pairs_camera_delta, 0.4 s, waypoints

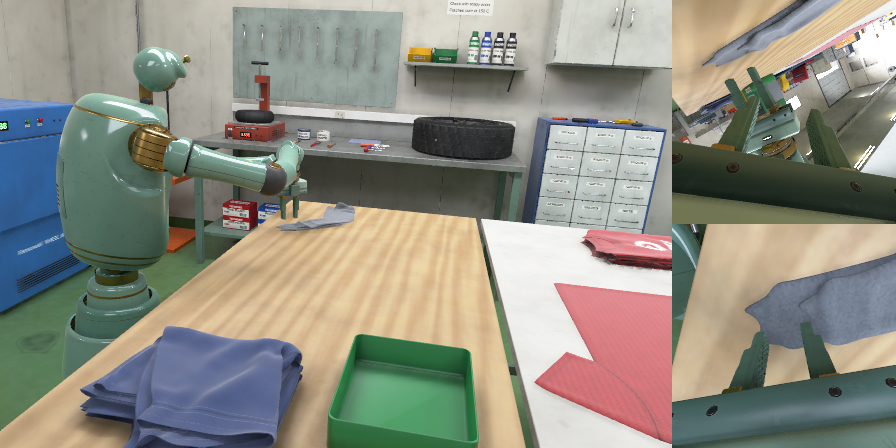R -160 -31 1792, -4 96 26, 86 -11 51, 34. L -164 -128 1908, 49 50 -71, 77 -64 8, 50. Base. Camera 525, 5 -96 -28

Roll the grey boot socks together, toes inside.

R: position x=-3 y=+30 z=+9 | L: position x=+0 y=+0 z=+0 | base forward=+0 left=+0 turn_left=+0.0
